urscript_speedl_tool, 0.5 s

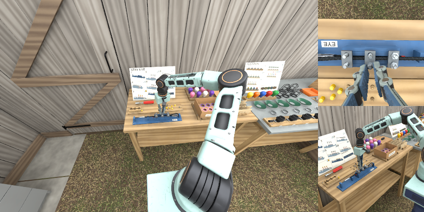R 23 643 551, 0 100 1, -93 0 -37, 13. Base. Camera 725, 0 73 69, 100 0 0

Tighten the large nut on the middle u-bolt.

speedl(in_tool([0.008, -0.014, 0.000, 0.01, 0.00, 2.03]), a=5)
rq_move(239)
set_base([0.000, 0.000, 0.000])
